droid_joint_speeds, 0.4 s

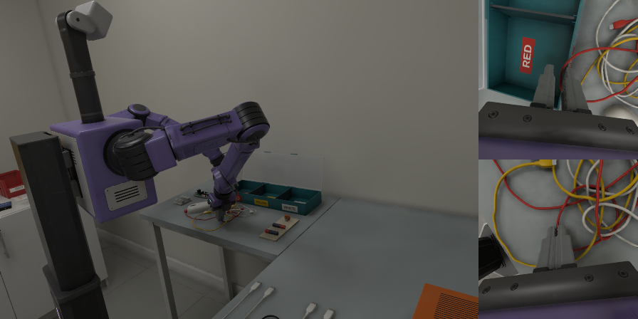R joints 102 25 45 109 81 26 -6, 427 -12 27, 8 44 -89, 99 -17 0, 2. L joints 100 29 54 87 80 46 -33, 602 109 73, 31 -21 -93, -94 -21 -27, 16. Torso joints 761. Base. Camera -226 -1012 573, 59 76 -26, 76 -64 -12

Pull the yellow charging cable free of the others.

[0.00, 0.00, 0.00, 0.00, 0.00, 0.00, 0.00, 1.00, 0.09, 0.05, 0.07, 0.05, 0.19, 0.14, -0.33, 0.51, 0.000, 0.000, 0.000, 0.000]
